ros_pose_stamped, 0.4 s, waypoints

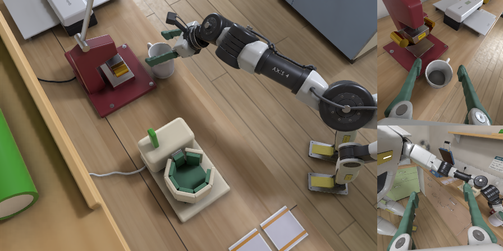R 446 -119 400, -10 95 -29, 95 18 26, 124. L 931 55 113, 75 -16 -65, -21 -98 0, 101. Camera 715 630 869, 9 -40 -91, -98 -19 -1
right_pose: {position: {x: 0.4463, y: -0.1192, z: 0.4002}, orientation: {x: -0.449, y: -0.664, z: -0.456, w: 0.386}}
right_gripper: {position: 0.1240}
left_pose: {position: {x: 0.9307, y: 0.0548, z: 0.1132}, orientation: {x: 0.902, y: -0.095, z: 0.419, w: 0.044}}
left_gripper: {position: 0.1010}

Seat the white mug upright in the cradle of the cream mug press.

right_pose: {position: {x: 0.4464, y: -0.1191, z: 0.4002}, orientation: {x: -0.449, y: -0.664, z: -0.456, w: 0.386}}
left_pose: {position: {x: 0.9300, y: 0.0539, z: 0.1058}, orientation: {x: 0.902, y: -0.095, z: 0.419, w: 0.044}}
